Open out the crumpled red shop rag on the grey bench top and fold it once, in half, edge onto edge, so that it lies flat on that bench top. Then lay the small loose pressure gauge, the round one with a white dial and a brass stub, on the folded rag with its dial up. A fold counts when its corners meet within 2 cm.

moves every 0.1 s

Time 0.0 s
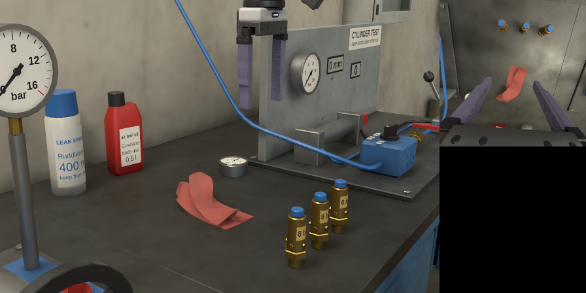C516 R513541442500600500440500420080e579468413

R500500500500500500495
R496504501501501499500
R491510503503503496490
R484518505506505493500
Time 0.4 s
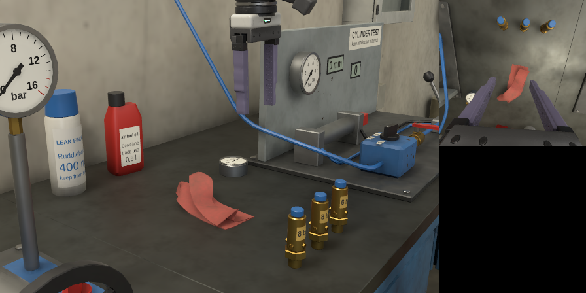C516 R511543443503600502438503422066e575469413

R478524507509507490489
R474528508510508488500
R473529509510509488490
R473529509510509488500
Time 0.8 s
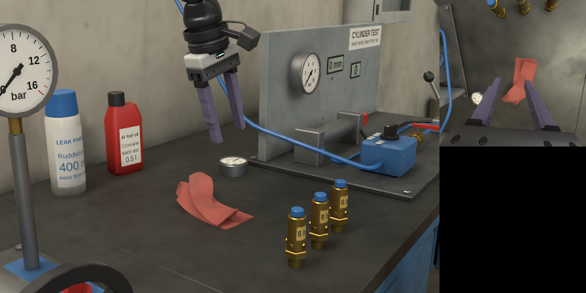C516 R498557447524596516431528433045e555478416

R472529509511508488490
R472529508511508489500
R472529508511509489490
R473527508510508489500
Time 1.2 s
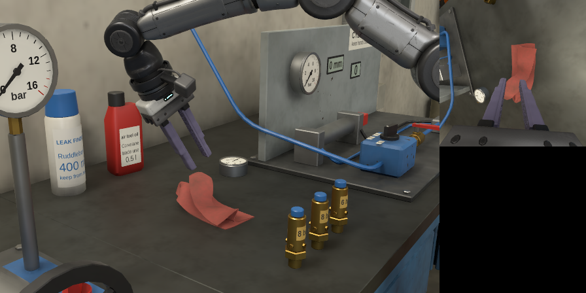C516 R486569450543586527430551449025e531498418

R476525507509507489500
R479522506508506491496
R483517504506505493500
R489511503504503495500
